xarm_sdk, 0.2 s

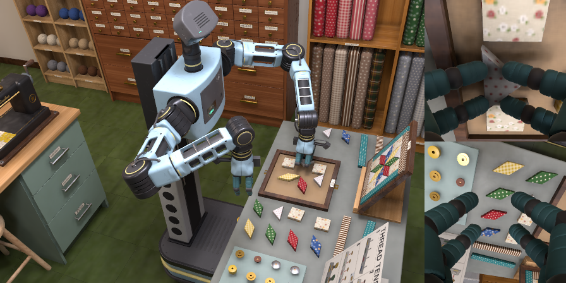R 350 -337 262, 0 0 -100, -27 96 0, 30, tips 19 -23 131, 19 23 131, -19 23 131, -19 -23 131. L 455 68 22, 0 0 -100, 0 -100 0, 10, tips 19 13 109, 19 -14 109, -19 -13 109, -19 13 109. Base. Camera 704 -1212 1250, -35 68 -64, 92 38 -10
right.set_servo_cartesian([350.3, -336.7, 262.3, 179.8, 0.1, -164.6])
right.set_gripper_position(226)
right.move_thumb(18.6, -23.3, 131.5)
right.move_index(18.6, 22.6, 131.0)
right.move_middle(-18.6, 22.6, 131.0)
right.move_ring(-18.6, -22.9, 131.0)
left.set_servo_cartesian([455.0, 67.9, 21.8, -179.8, 0.1, -0.2])
left.set_gripper_position(79)
left.move_thumb(18.5, 12.8, 108.7)
left.move_index(18.6, -13.7, 108.7)
left.move_middle(-18.6, -13.3, 108.6)
left.move_ring(-18.6, 12.6, 108.8)
base.move(0.0, 0.0, 0.0)

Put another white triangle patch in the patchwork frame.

right.set_servo_cartesian([350.4, -336.7, 262.2, 179.8, 0.1, -164.6])
right.set_gripper_position(229)
right.move_thumb(18.6, -23.5, 131.5)
right.move_index(18.6, 23.0, 131.1)
right.move_middle(-18.6, 23.0, 131.1)
right.move_ring(-18.6, -23.3, 131.1)
left.set_servo_cartesian([455.0, 68.3, 16.3, -179.8, 0.1, -0.2])
left.set_gripper_position(0)
left.move_thumb(18.5, 9.1, 106.7)
left.move_index(18.6, -9.2, 105.9)
left.move_middle(-18.6, -8.7, 105.8)
left.move_ring(-18.6, 8.1, 105.7)
base.move(-0.1, -0.1, 0.0)
